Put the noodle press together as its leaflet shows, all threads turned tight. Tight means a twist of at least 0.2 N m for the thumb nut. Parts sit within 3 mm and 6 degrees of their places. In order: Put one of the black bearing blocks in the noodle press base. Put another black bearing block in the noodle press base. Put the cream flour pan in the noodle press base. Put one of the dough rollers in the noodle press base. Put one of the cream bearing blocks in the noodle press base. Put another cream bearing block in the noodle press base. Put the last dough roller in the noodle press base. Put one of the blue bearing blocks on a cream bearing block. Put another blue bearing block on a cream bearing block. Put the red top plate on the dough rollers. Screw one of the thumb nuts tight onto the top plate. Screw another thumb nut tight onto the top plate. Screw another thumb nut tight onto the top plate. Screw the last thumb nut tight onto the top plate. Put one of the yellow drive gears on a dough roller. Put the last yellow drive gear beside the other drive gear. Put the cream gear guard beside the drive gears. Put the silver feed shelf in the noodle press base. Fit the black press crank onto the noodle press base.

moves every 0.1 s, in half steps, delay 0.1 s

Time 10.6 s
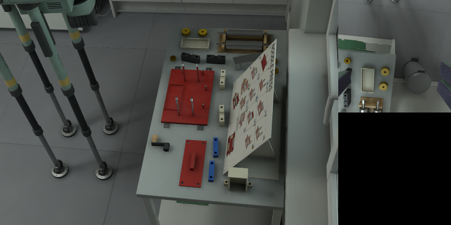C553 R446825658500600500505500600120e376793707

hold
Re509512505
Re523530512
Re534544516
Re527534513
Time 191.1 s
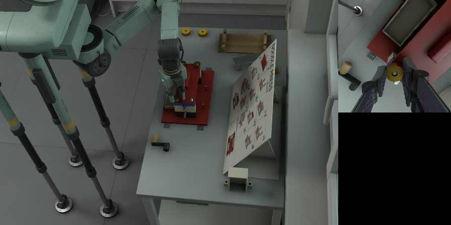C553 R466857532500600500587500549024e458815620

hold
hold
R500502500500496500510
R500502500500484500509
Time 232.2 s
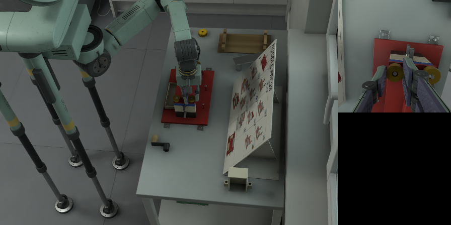C553 R480857530500600500404500527024e459810617

R500500500500618500500e498494499
R500500500500616500500e499500502
R500500500500616500500e503506499
R500500500500616500500e501500498
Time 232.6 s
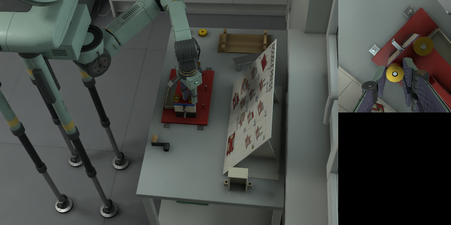C553 R480857530500600500460500592024e459811617

R500500500500618500500e500500500
R500500500500618500500e498494499
R500500500500618500500
R500500500500618500500
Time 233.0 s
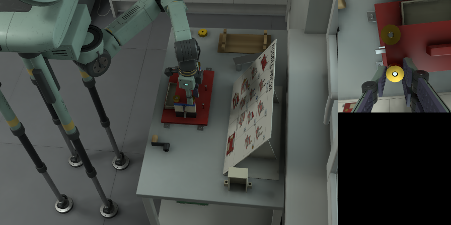C553 R480857530500600500536500593024e459810617

R502500501500608500500
R502500501500568500500
R502500501500526500500
hold
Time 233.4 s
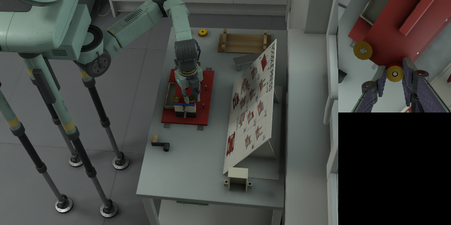C553 R480857530500600500590500544024e461817616

hold
R500500500500494500510
R500500500500484500509
R500500500500446500500e491474504
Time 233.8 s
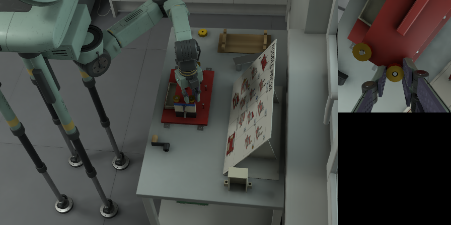C553 R480857530500600500589500546028e461817616

R500500500500406500500
R500500500501386498500
R500500500500382500500
R500500500500384500500
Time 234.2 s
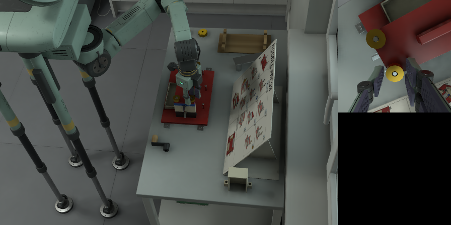C553 R480857530500600500549500587033e459810617

R502500501500384500500
R500500500500382500500
R500498500498382499500e488476500
R500498500498386499500e495492502
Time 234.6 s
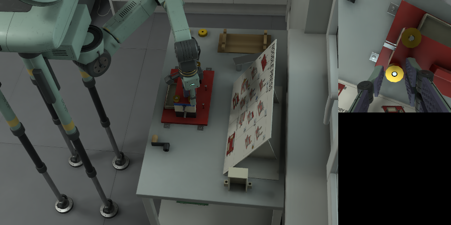C553 R480857530500600501463499593033e455801617

R502500501500386500500e502506501
R500500500500384500500e500498500
R500500500500384500500e500500500
R500500500500384500500e497494501
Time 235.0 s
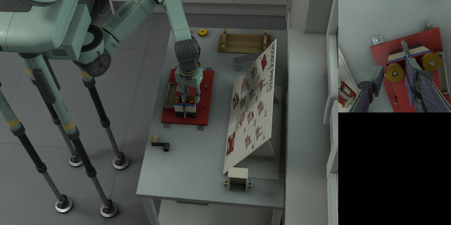C553 R480857530500600500403500523033e455800617

R500500500500382500500e500502500
R500500500500386500500e502506501
R500500500500384500500e502504501
R500500500500384500500e500498500
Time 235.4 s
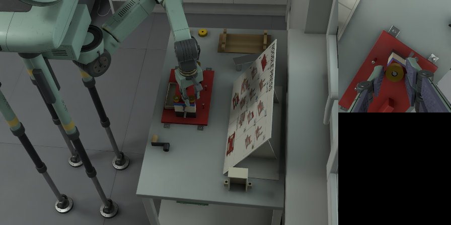C553 R480857530500600500421500439033e455800617

R500500500500384500500e498496499
R500500500500386500500e498498499
R500500500500384500500e499498497
R500500500500384500500e504506497
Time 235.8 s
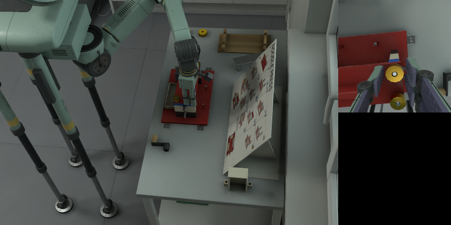C553 R480857530500600500496500400033e455799617

R500500500500384500500e500500500
R500500500500384500500e501500498
R499500502502384501500e498494499
R500500500500384500500
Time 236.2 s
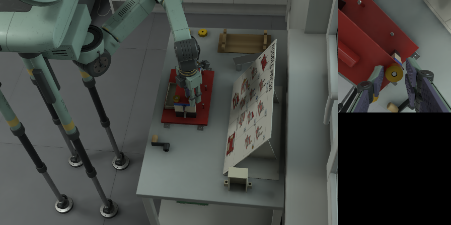C553 R480857530500600500574500433033e455799617

R500500500500392500482e482460495
R498500499500428500500e492480498
R500500500500476500500e504508500
R500500500500540500500
